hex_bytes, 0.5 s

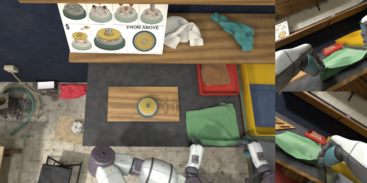R 589 1141 5, -8 92 39, 1 -39 92, 0, tips 21 53 153, 32 64 155, 6 64 153. L 334 1139 6, 22 83 51, -5 54 -84, 0, tips 20 -48 154, 31 -61 154, 6 -60 154. Base. Camera 1209, 0 97 26, 100 0 0

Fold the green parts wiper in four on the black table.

856B056F99FA8BF82BFF18008008008008008008008008007A44DE75A589976692FFF80080080080080080080180D7F7800800800
